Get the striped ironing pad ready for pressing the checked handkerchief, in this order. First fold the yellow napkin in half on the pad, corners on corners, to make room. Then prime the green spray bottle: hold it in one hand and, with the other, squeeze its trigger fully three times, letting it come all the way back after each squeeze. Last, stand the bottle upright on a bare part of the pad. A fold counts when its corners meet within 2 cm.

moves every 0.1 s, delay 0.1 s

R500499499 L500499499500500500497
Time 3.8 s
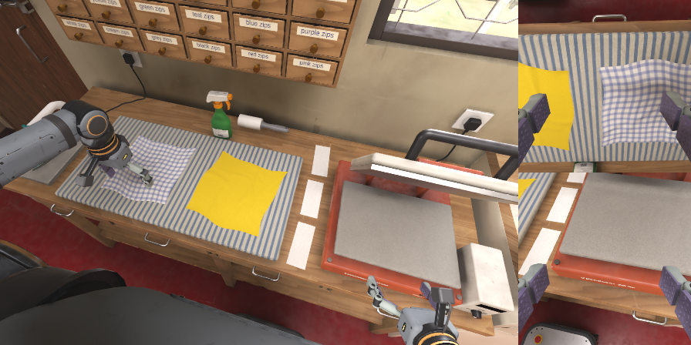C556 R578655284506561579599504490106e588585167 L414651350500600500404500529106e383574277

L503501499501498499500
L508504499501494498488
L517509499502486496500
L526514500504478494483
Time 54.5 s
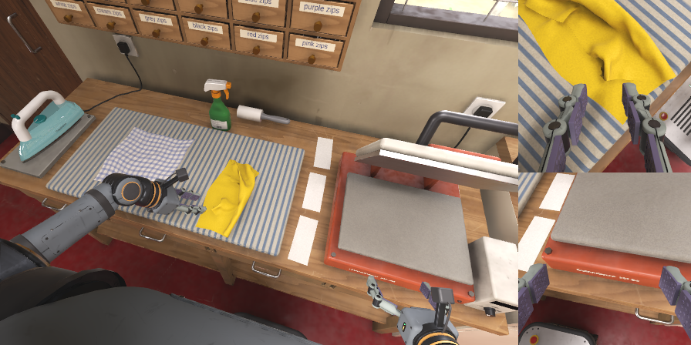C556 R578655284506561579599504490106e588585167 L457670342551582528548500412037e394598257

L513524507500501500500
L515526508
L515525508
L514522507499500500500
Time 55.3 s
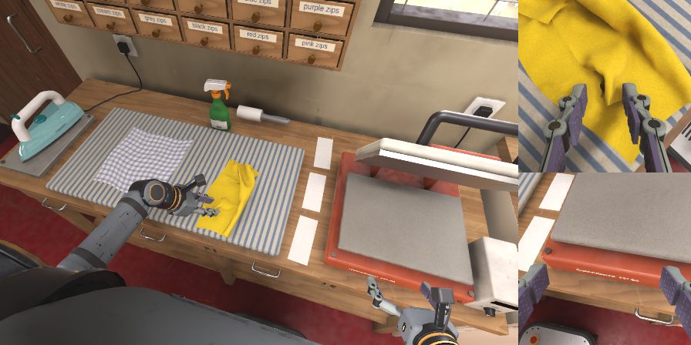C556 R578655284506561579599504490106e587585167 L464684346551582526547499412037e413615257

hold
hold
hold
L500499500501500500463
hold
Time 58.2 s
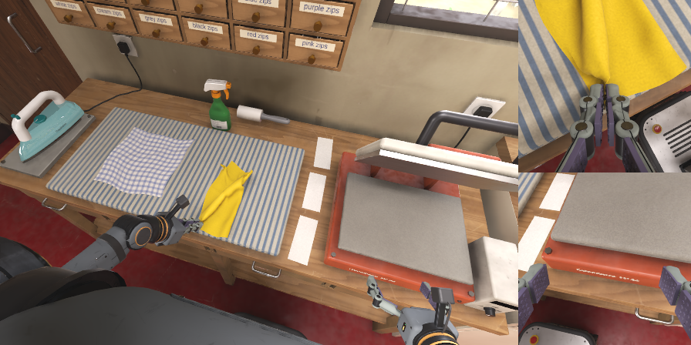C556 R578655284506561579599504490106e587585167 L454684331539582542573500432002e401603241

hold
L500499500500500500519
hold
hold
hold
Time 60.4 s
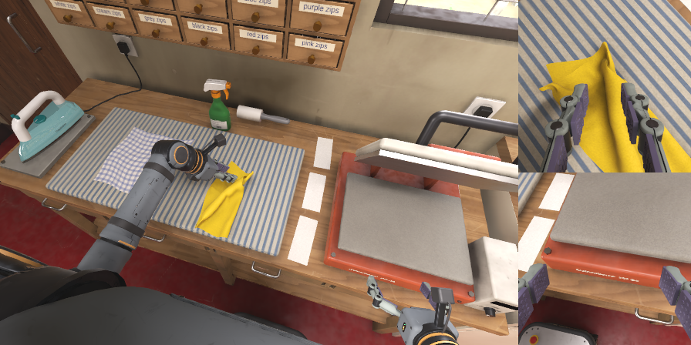C556 R578655284506561579599504489106e587585167 L480665370547582532558499418034e432620274

L509497512
hold
L500499500501500500500
hold
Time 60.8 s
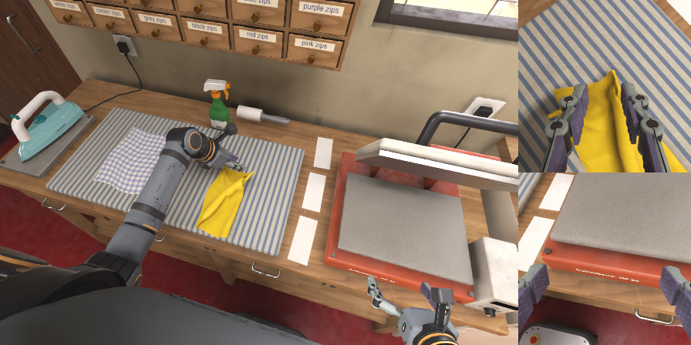C556 R578655284506561579599504490106e587585167 L484664374547582533558500418034e436620277

hold
L502505500
L506512501500499500500
L512522503500498500500
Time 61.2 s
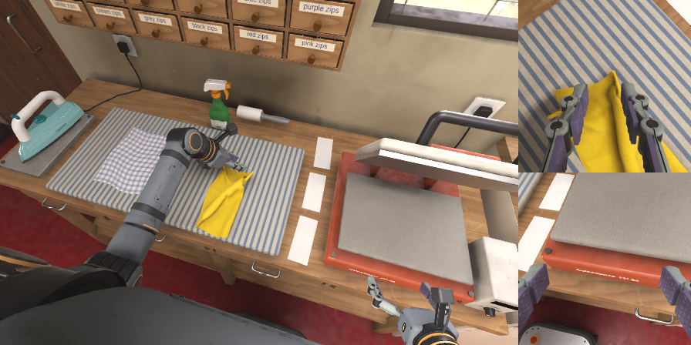C556 R578655284506561579599504490106e587585167 L484665375547582533558500418034e437620277

L517528504500497500500
L519531505
L518528506501498500500
L515524506
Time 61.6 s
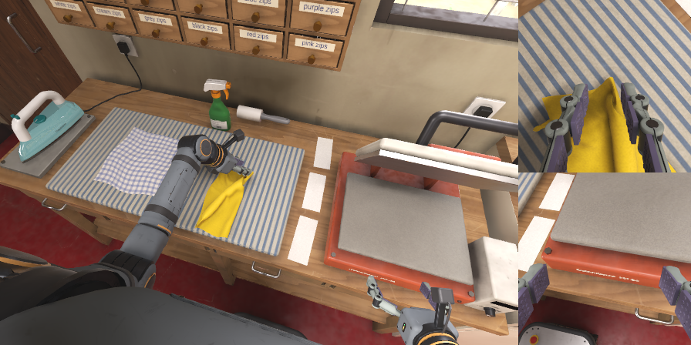C556 R578655284506561579599504490106e587585167 L490675376546582534560499420034e445621279

L511520506
L508515505
L506511503
hold
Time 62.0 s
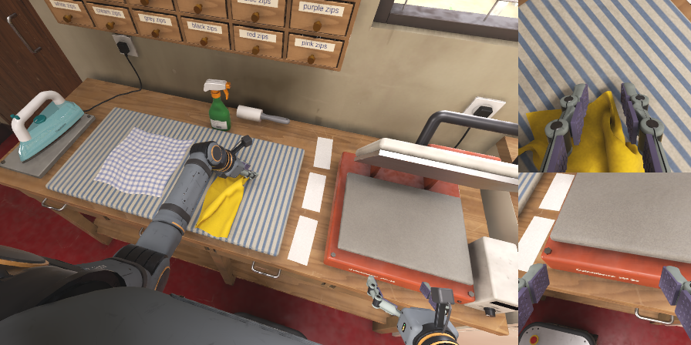C556 R578655284506561579599504490106e587585167 L494682378546582535560500420034e449620281

L501502500
hold
hold
hold
hold
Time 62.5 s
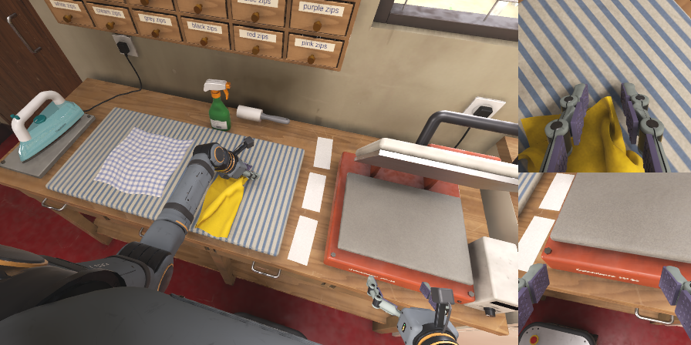C556 R578655284506561579599504490106e587585167 L494683379546582535560500420034e449620282

L500499500500500500466
hold
hold
L499499499
hold
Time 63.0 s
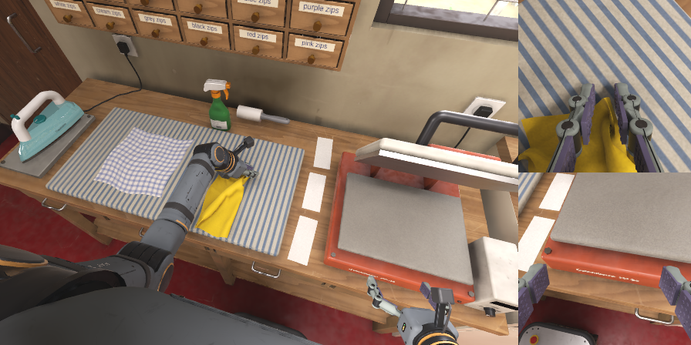C556 R578655284506561579599504490106e587585167 L495683379546582535560500420007e449620282

hold
hold
hold
L501499500
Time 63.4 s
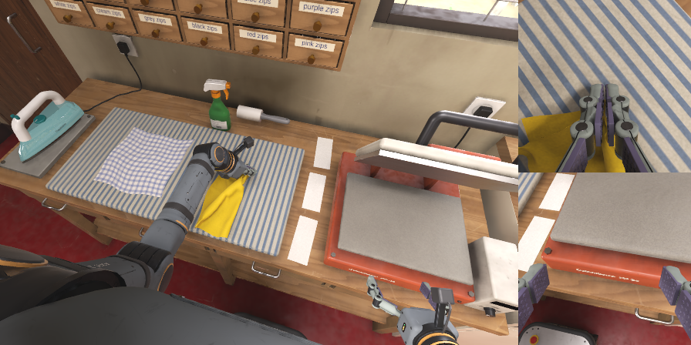C556 R578655284506561579599504490106e587585167 L494683379546582535560500420002e449620282

L504499503
L508499506
L512499510
L515499513
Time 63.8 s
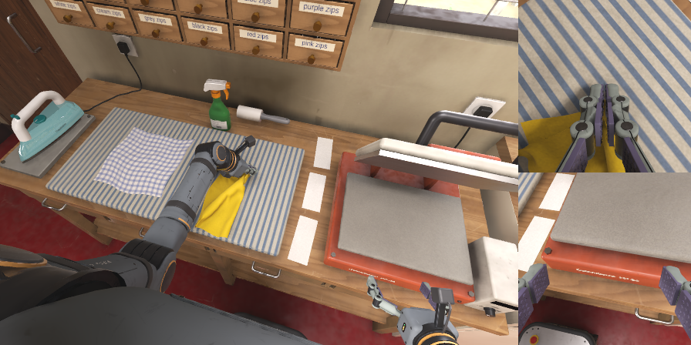C556 R578655284506561579599504490106e587585167 L497683381546582535560500420002e451619284

L516499516
L515500517
L513501519
L512501517
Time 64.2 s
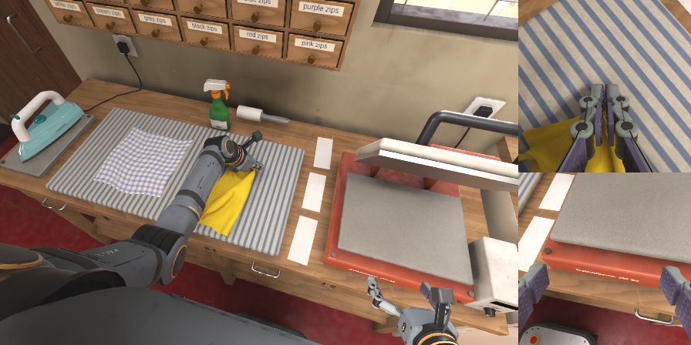C556 R578655284506561579599504490106e587585167 L502683387546582534560500420002e456616291

L509500514
L506500509
hold
hold
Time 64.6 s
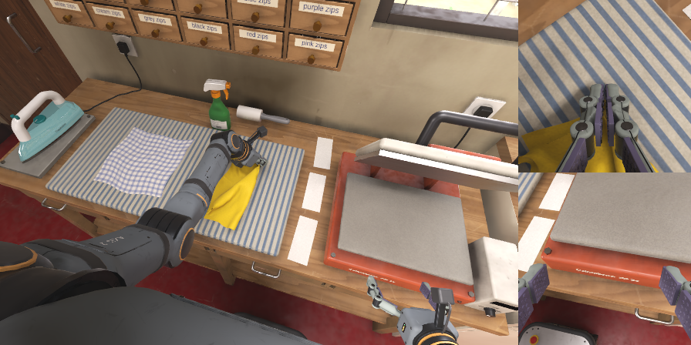C556 R578655284506561579599504490106e587585167 L504684390546582535560500420002e459613295

hold
hold
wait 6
L499499499500500500520
hold
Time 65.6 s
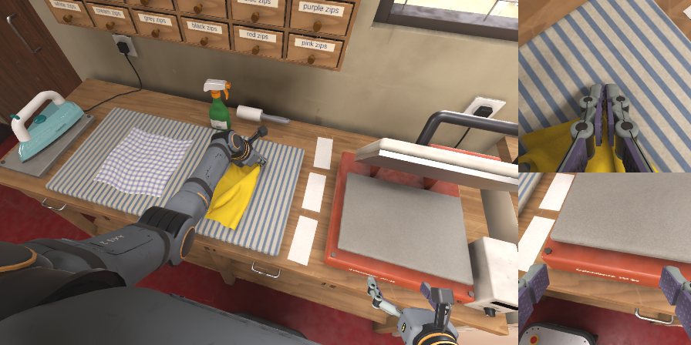C556 R578655284506561579599504490106e587585167 L505684391546582535560500420002e459613296

hold
hold
hold
hold
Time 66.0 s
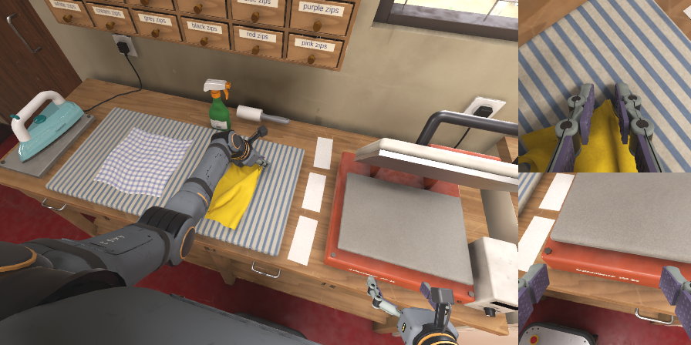C556 R578655284506561579599504490106e587585167 L504684390546582535560500420022e459613296

L500497499
L499492499
L499485499
L498476498
L493469494500499500505
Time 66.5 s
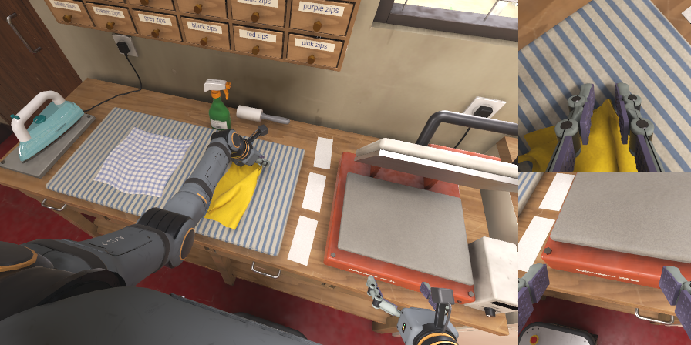C556 R578655284506561579599504490106e587585167 L504681390546582535560500420022e458614294

L485468486500498500500
L474471476500497500514
L463477466500497500500
L454482458500496500516
